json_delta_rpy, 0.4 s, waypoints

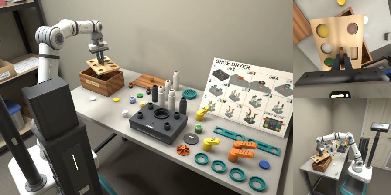R 325 -476 182, 1 -1 -100, 18 98 -1, 12. Base. Camera -858 155 752, 64 -54 -55, -67 -74 -4

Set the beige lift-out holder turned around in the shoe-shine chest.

{"arm": {"position": {"x": -4.6, "y": 23.5, "z": -26.5}, "rotation": {"roll": -0.1, "pitch": 0.6, "yaw": 23.7}, "grip": 0.00}}
